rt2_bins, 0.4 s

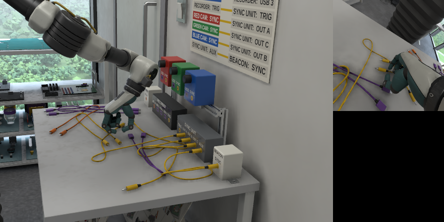R 172 -551 25, -9 -12 -99, -44 89 -7, 7, tips 18 31 106, 18 63 108, 6 43 74, -10 40 66, -22 39 60. Base. Camera -955 -890 494, 94 16 -31, 17 -98 3

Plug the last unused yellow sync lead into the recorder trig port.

0 127 136 112 128 128 129 237 128 128 128 128 128 128 128 128 128 128 128 128 128 128 128 128 128 128
